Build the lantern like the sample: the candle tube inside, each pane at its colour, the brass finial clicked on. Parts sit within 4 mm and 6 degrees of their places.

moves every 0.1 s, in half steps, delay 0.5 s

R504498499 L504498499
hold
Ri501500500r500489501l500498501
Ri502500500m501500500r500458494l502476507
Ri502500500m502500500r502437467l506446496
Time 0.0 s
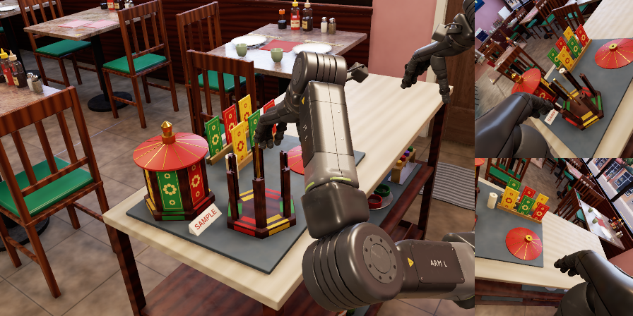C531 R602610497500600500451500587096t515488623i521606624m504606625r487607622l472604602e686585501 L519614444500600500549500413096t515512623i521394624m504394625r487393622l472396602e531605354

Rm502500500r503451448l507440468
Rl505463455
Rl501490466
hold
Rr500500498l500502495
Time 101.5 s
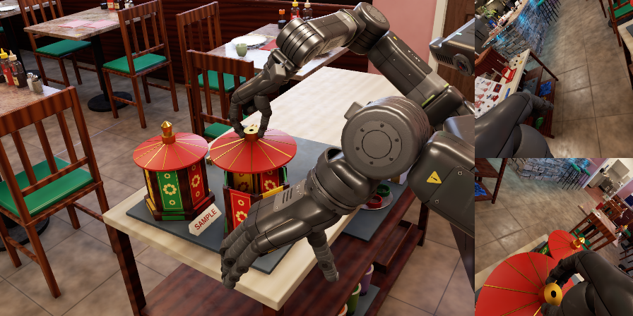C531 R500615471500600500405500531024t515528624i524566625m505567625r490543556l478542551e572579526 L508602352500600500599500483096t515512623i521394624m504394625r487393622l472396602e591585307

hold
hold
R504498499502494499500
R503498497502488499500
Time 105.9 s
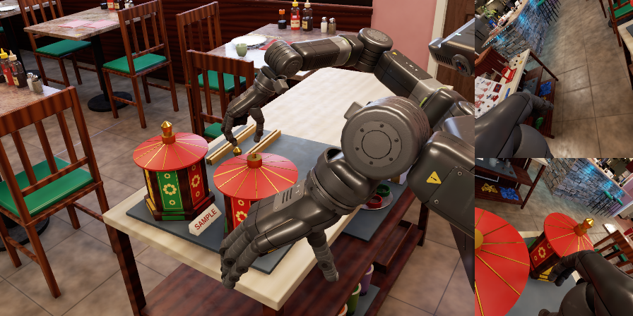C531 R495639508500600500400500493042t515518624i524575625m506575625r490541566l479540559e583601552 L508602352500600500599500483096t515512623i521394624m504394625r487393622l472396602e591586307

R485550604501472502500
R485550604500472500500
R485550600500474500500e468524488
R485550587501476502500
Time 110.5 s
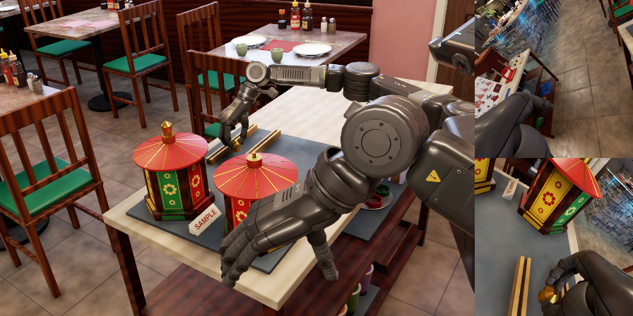C531 R487669560500600500415500447020t515530624i524565625m506565625r490540559l479540554e580624556 L508602352500600500599500483096t515512623i521394624m504394625r487393622l472396602e591585307

R519434394499518498500
R519436394497518499500r500502499
R520434396498518501500
R522434396500518500500e483450474
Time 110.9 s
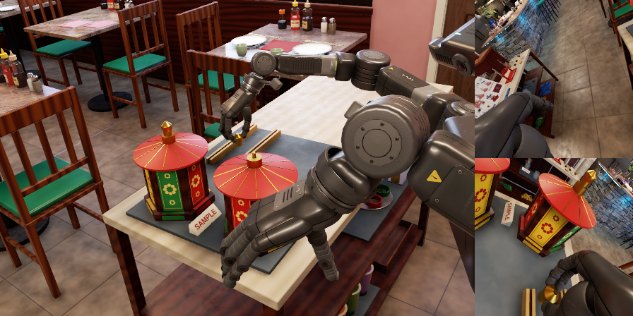C531 R490655543500600500410500456020t515530624i524565625m506565625r490541557l479541552e587617558 L508602352500600500599500483096t515512623i521394624m504394625r487393622l472396602e591585307

R522434396500518500500e480440467
R520436396500516500500
R520434396498516501500
R520434396500518500500
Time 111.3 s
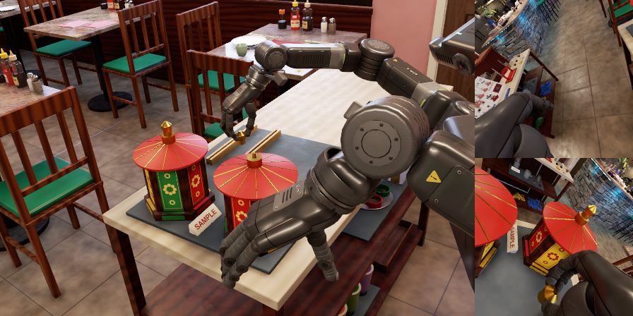C531 R493643523500600500406500467020t515530624i524565625m506565625r490542556l478542551e587609557 L508602352500600500599500483096t515512623i521394624m504394625r487393622l472396602e591585307

R520436398500518500500
R519440401500516500500e472440438
R518452411498514501500e478446440
R515470427498512501500e483458449
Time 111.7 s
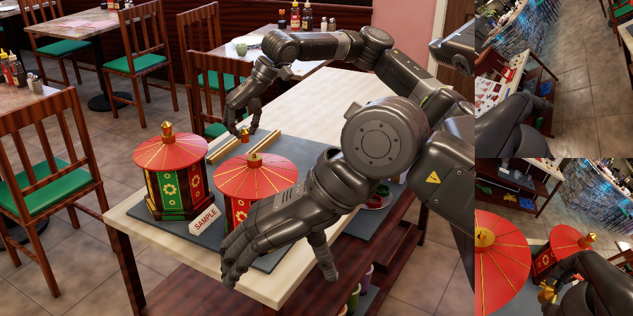C531 R496631502500600500402500478020t515530624i524565625m506565625r490543556l478542551e583599551 L508602352500600500599500483096t515512623i521394624m504394625r487393622l472396602e591585307

R511486452499510498500
R506496479
R503496497
hold
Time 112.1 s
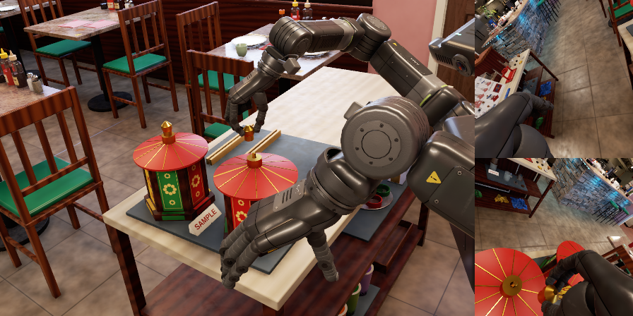C531 R499619482500600500401500489020t515530624i524565625m506565625r490543556l478542551e577588540 L508602352500600500599500483096t515512623i521394624m504394625r487393622l472396602e591585307

hold
hold
hold
hold
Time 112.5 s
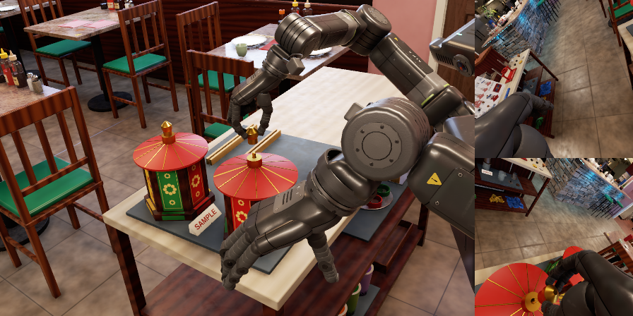C531 R501615471501600500400501496020t515530624i524565625m506565625r490543556l478542551e574582533 L508602351500600500599500483096t515512623i521394624m504394625r487393622l472396602e591585307

R501500504
hold
hold
hold
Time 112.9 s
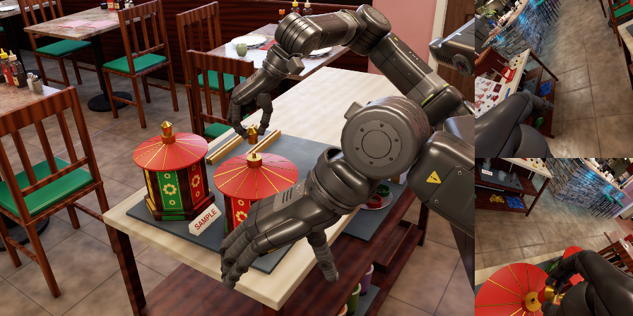C531 R501615471501600500400501496020t515530624i524565625m506565625r490543556l478542551e574582533 L508602352500600500599500483096t515512623i521394624m504394625r487393622l472396602e591585307

R504514501501500504500
R505528503502500506500
R505532503
R503524503
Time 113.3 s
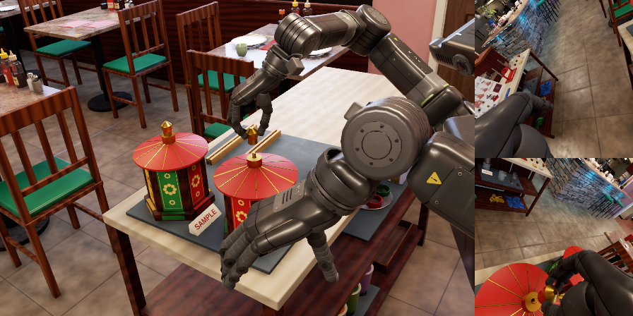C531 R501615471501600500400501496020t515530624i524565625m506565625r490543556l478542551e574582533 L508602352500600500599500483096t515512623i521394624m504394625r487393622l472396602e591585307

R503520501
R503520501
R503516501
R503512501
hold
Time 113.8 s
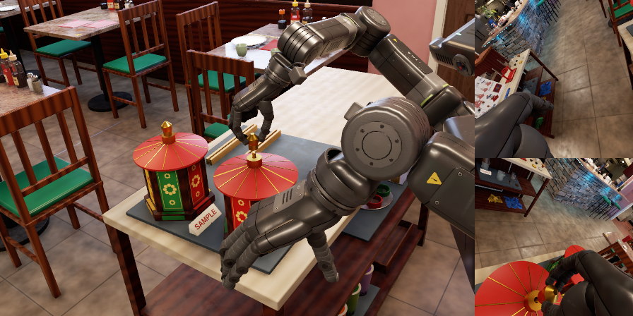C531 R501619471498600501400498496020t515530624i524565625m506565625r490543556l478542551e575583534 L508602351500600500599500483096t515512623i521394624m504394625r487393622l472396602e591585307

hold
R503500501
hold
hold
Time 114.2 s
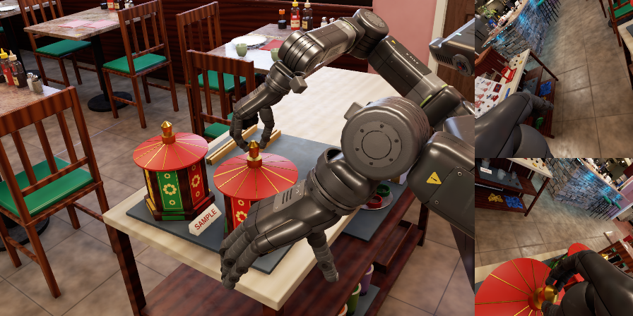C531 R501624471498600501400498496020t515530624i524565625m506565625r490543556l478542551e574585535 L508602352500600500599500483096t515512623i521394624m504394625r487393622l472396602e591585307

Rt501509498i499495499m500496499
R503496501t500499500i500499500m500499500
R501490502i500501500m500501500
R501486502t500499500i500502500m500502500
R501486502500500500500t500499500
hold
R503496503
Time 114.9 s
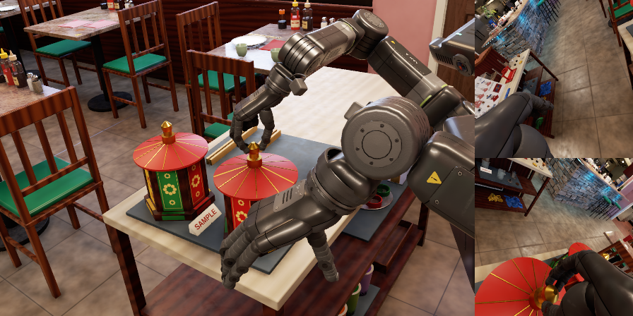C531 R501624471498600501400498496020t515530624i524565625m506565625r490543556l478542551e574585535 L508602352500600500599500483096t515512623i521394624m504394625r487393622l472396602e591585307

Rt500499500r500499502l500499502
Rm500501500r500500504l500499503
Rt500499500i500501500m501501500r500499503l501497504
R503496501t500502500i499498500m501498500r500498508l501498507
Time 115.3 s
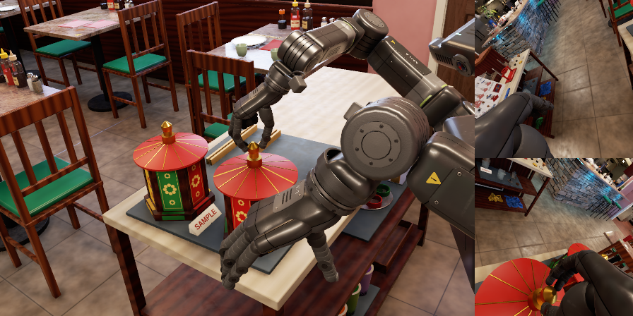C531 R501623471499600501400499496024t515528624i524567625m506567625r490543556l478542551e574585535 L508602352500600500599500483096t515512623i521394624m504394625r487393622l472396602e591585307

R503490501t500504500i499496500m501496500
R503482501497500499500t500504500m500495500
R501478502t500504500i500496500m500495500
R501480502t501504499i500499500m500498499e504490494
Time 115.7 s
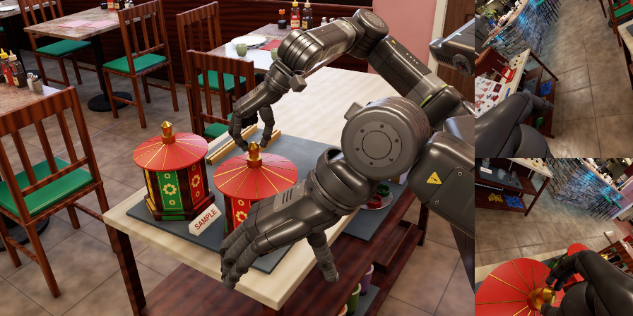C531 R501623471499600501400499496025t515527624i524567625m506567625r490542558l478541553e574585535 L508602352500600500599500483096t515512623i521394624m504394625r487393622l472396602e591585307

R501486504t502519493i499491497m499492496r500500498l500501498
R503492503t500501500i500499500m500499500r500499500l500501500
Rt501512496i499493498m500493498r500500499l500500499
Rt503522489i498488495m499488494r500500497l501500497
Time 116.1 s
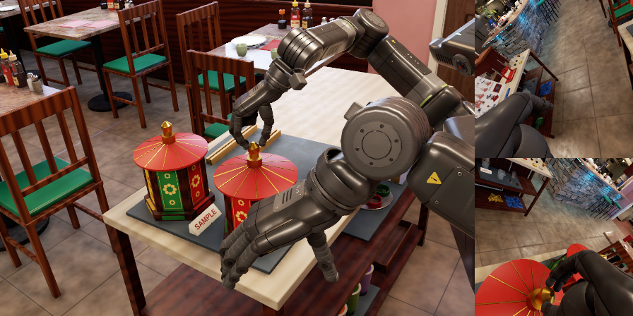C531 R501621471499600501400499496019t515530624i523564625m507564625r490540566l479539560e574585535 L508602352500600500599500483096t515512623i521394624m504394625r487393622l472396602e591585307

Rt500497502i500501501m500501501r500500501l501500500
R503500501t499486505i501506502m501508504l500500502
R503502501i501505502m501508504r500500502l500500502
R503506501
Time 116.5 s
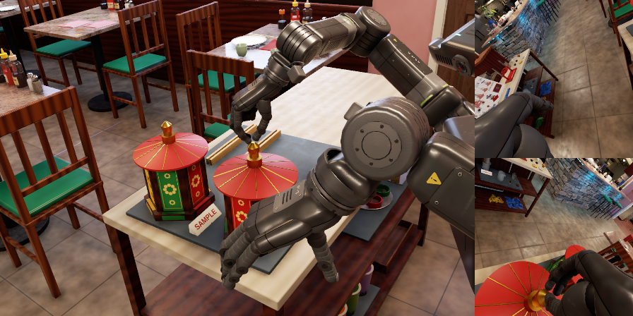C531 R501619471499600500400499496001t516542621i523558624m506558623r490540565l478539559e575583534 L508602351500600500599500483096t515512623i521394624m504394625r487393622l472396602e591586307

R503508503
R503510503
R501514504
R501518502
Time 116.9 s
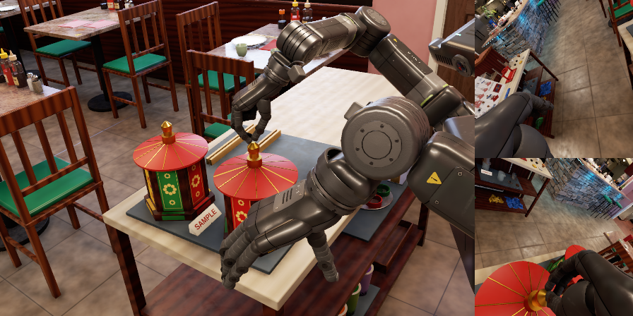C531 R501619471499600500400499496002t516540622i523558624m506557624r490540565l479539559e575583534 L508602352500600500599500483096t515512623i521394624m504394625r487393622l472396602e591586307

R503526501499500498500
R504532501
R503536503
R501544504m500497499
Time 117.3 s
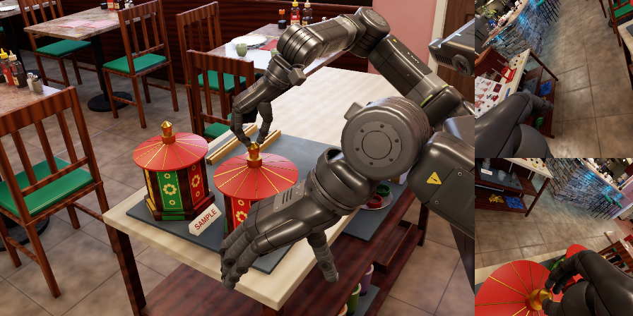C531 R501620471499600500400499496013t515533624i523561625m506561625r490540566l479539559e574584535 L508602351500600500599500483096t515512623i521394624m504394625r487393622l472396602e591586307

Rt501504499i500497499m500496499
Rt501506499r500501498l500500499
R499540503m500495499l500500498
Ri499496499r500500498
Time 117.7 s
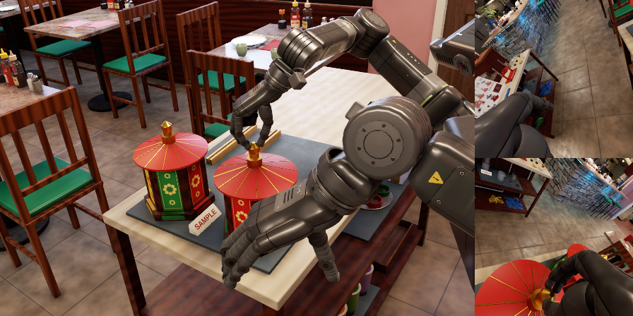C531 R501622471499600500400499496014t515533624i523561625m506563626r490540566l479539559e574585535 L508602351500600500599500483096t515512623i521394624m504394625r487393622l472396602e591585307

hold
R499534504t501503500i500498500m500498500
R499524504t500501500i501500500m500500501r500500501l500500501
R499512504t500499500i500501500m500501500
R501500502t500498500i500502500m500502500e503492497
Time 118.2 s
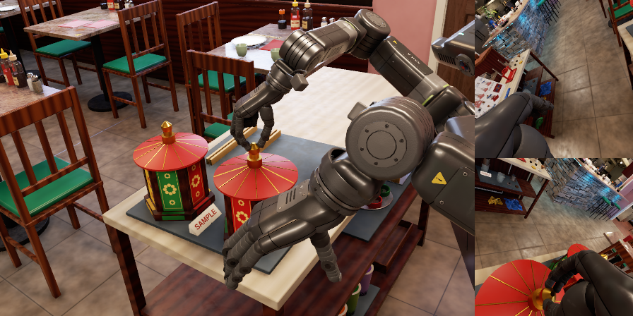C531 R501623471497600499400497496014t515533623i524561625m506563625r490541564l478539558e574586536 L509602351500600500599500483096t515512623i521394624m504394625r487393622l472396602e591586307

Rt500497500i500502500m500503500
R501510502t500496500i500503500m500504500
R501516504t500495500i500504500m500503500
hold
Rt500498500i500502500
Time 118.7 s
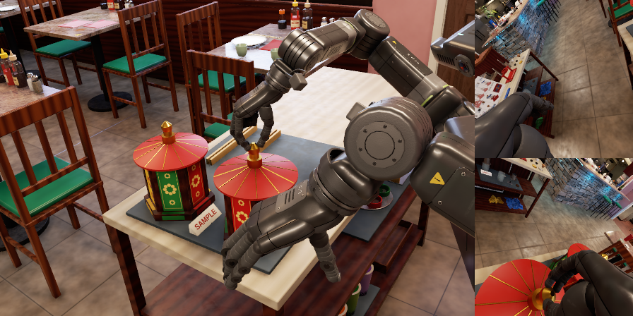C531 R501622471499600499400499496015t515533623i524562625m506564626r490540564l478539558e574586535 L509602351500600500599500483096t515512623i521394624m504394625r487393622l472396602e591586307

R503498501t500501500
Rt500500501r500500501
Rt501500501i499498500m500497500r500500502l501500501
Rt501503501i499496500m500495500
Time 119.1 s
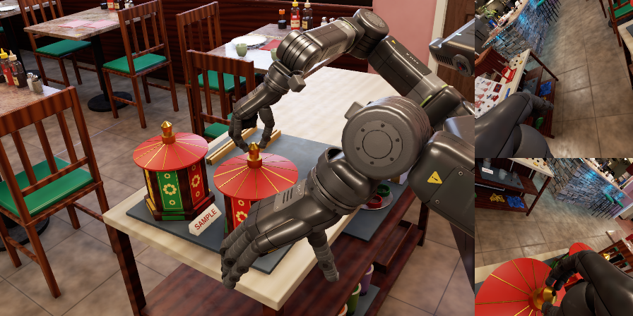C531 R501624471500600500400500496024t514528623i524566625m506568625r490540564l478539558e574585535 L508602352500600500599500483096t515512623i521394624m504394625r487393622l472396602e591585307

R501496502t501504499i499498499m500497499
Rt501510498i499495499m500495498r500500498l500500498
Rt502517495i499492498m500493497r500500497
Rt502518494m500492497l501500497
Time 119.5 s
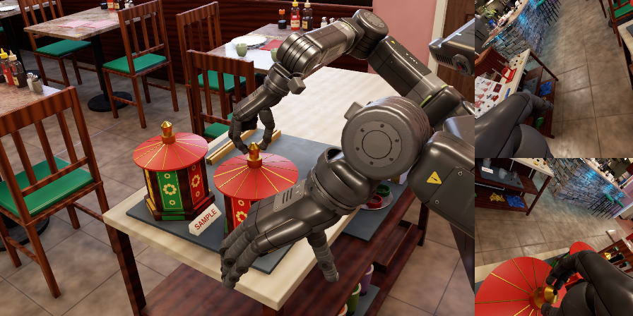C531 R501625471500600500400500496026t514527624i524568625m506568625r490540565l478539559e574585535 L508602351500600500599500483096t515512623i521394624m504394625r487393622l472396602e591585307

Rt502519494i499491498m499491497r500500497
R503496501r500500497l501501498
R503494501t501518494r500500497l500500498
Ri499491497r500500497l500500498
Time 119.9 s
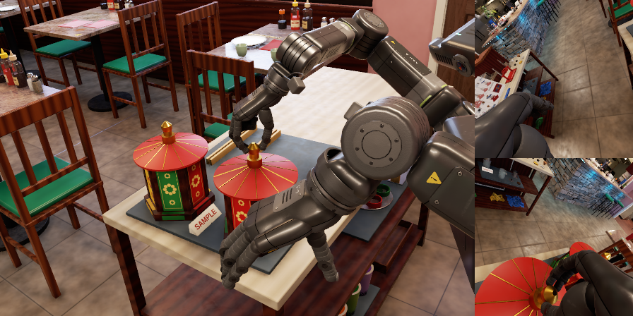C531 R501624471500600500400500496021t515529624i523565625m506565625r490540565l479539558e574585535 L508602352500600500599500483096t515512623i521394624m504394625r487393622l472396602e591585307

hold
Rt502517495r500501497l500501498
hold
hold
Rt501509498i499496499m500496499
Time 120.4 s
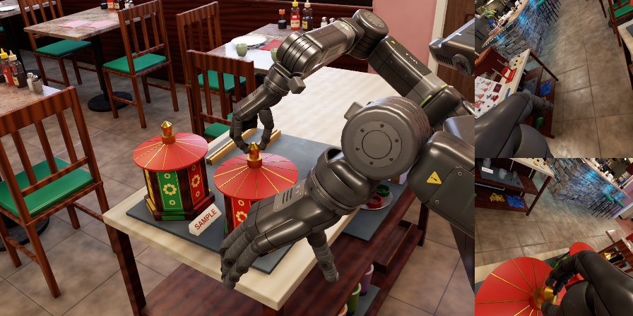C531 R501624471500600500400500496020t515530624i523565625m505564625r490540561l479540555e574585535 L508602352500600500599500483096t515512623i521394624m504394625r487393622l472396602e591585307

R503498501t500501500i500501500m500501500r500499501l500499501
Rt500499500
Rt500499500i500501500m500502500l500500501
Rt500498500i500502500m500502500
R503494503t500498500i500503500m500503500
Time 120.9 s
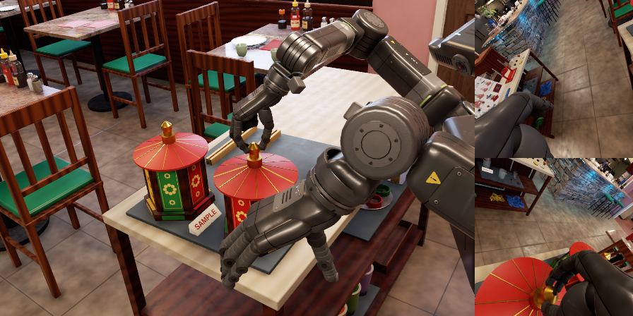C531 R501624471500600500400500496021t515529624i524565625m505564625r491541557l479541552e574585535 L508602352500600500599500483096t515512623i521394624m504394625r487393622l472396602e591585307

R503476503t500492500i500508500m500508500r500500502l500500502
R504452505t500487500i500513500m500513500l500500503
R511434513t500487500i500512500m501512500r499501504l500500503
R522428526r499500504l500500503e527478506
R540442550i500503500r500500504
R555460568m500501500r500500502
R562474578r500500502l501500501
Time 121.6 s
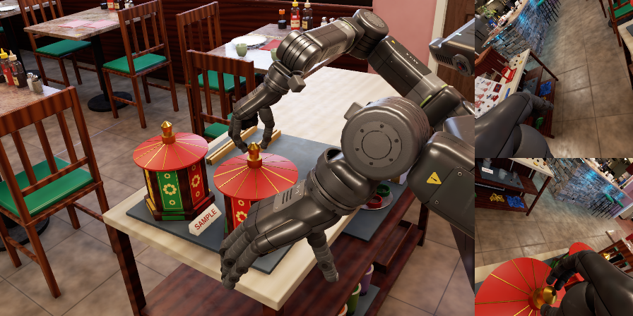C531 R501624471500600500400500496028t515526624i524568625m505568625r491540559l478540553e574585535 L508602352500600500599500483096t515512623i521394624m504394625r487393622l472396602e591585307

R560476577
R549480564l500499501
R537484547l500499501e539510529
R521492525
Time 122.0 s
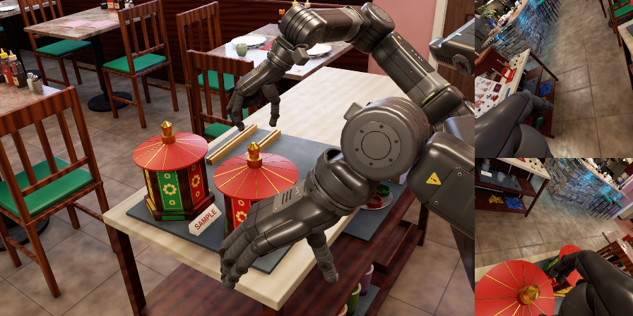C531 R505610475500600500400500496055t515512624i524582625m506582626r490540564l478540558e579581536 L508602351500600500599500483096t515512623i521394624m504394625r487393622l472396602e591585307

R510496509
hold
hold
R501498502
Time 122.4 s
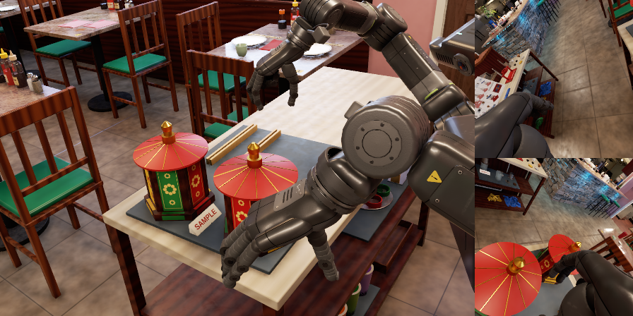C531 R516606490500600500400499496056t515511624i524582625m506582626r490540566l479540559e590585547 L508602352500600500599500483096t515512623i521394624m504394625r487393622l472396602e591585307

hold
hold
hold
hold
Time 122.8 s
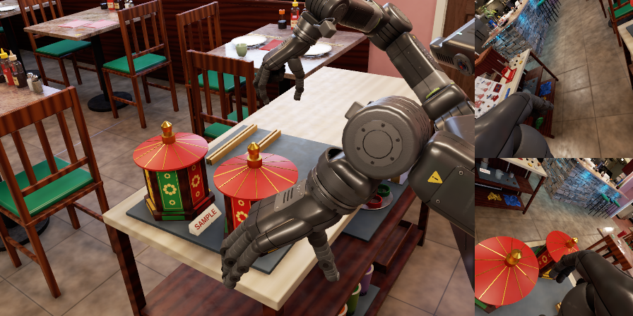C531 R519605493500600500400500496056t515511624i524582625m506582626r490540566l478539560e593586548 L508602352500600500599500483096t515512623i521394624m504394625r487393622l472396602e591585307

hold
hold
hold
hold
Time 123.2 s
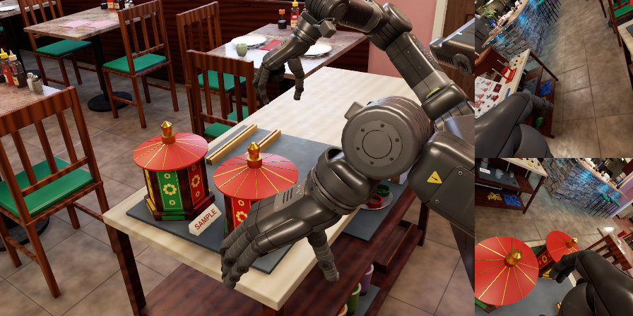C531 R518605493500600500400500496056t515511624i524582625m506582626r490540566l478539560e593586548 L508602352500600500599500483096t515512623i521394624m504394625r487393622l472396602e591585307

hold
hold
hold
hold
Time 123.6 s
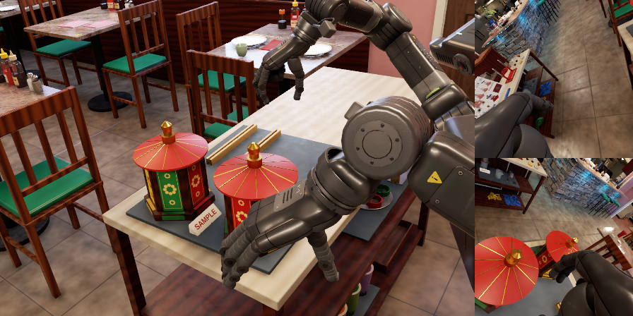C531 R518605493500600500400500496056t515511624i524582625m506582626r490540566l478539560e593586548 L508602352500600500599500483096t515512623i521394624m504394625r487393622l472396602e591585307

done
